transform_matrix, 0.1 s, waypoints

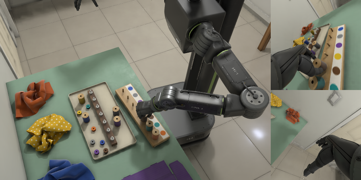R 494 -281 248, 0 0 -100, 100 0 0, 81, tips 13 -10 103, 18 89 104, 3 90 105, -11 90 102, -24 88 86. L 378 325 77, 0 0 -100, -87 49 0, 15, tips 13 -19 104, 12 -56 105, 6 -38 52, -9 -36 47, -18 -35 43. Base. Camera 594 910 1065, -18 -58 -79, -96 29 0
right matrix: 0.000 1.000 -0.002 0.494 1.000 0.000 0.000 -0.281 0.000 -0.002 -1.000 0.248; gripper: 0.081; thumb: 0.013 -0.010 0.103; index: 0.018 0.089 0.104; middle: 0.003 0.090 0.105; ring: -0.011 0.090 0.102; little: -0.024 0.088 0.086
left matrix: -0.493 -0.870 0.002 0.378 -0.870 0.493 -0.005 0.325 0.003 -0.004 -1.000 0.077; gripper: 0.015; thumb: 0.013 -0.019 0.104; index: 0.012 -0.056 0.105; middle: 0.006 -0.038 0.052; ring: -0.009 -0.036 0.047; little: -0.018 -0.035 0.043
base: 0.000 0.000 0.000

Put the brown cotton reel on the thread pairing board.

right matrix: 0.000 1.000 -0.001 0.493 1.000 0.000 0.000 -0.281 0.000 -0.001 -1.000 0.248
left matrix: -0.490 -0.872 0.002 0.378 -0.872 0.490 -0.004 0.326 0.002 -0.004 -1.000 0.068; gripper: 0.000; thumb: 0.015 -0.038 0.100; index: 0.015 -0.038 0.099; ring: -0.008 -0.034 0.049
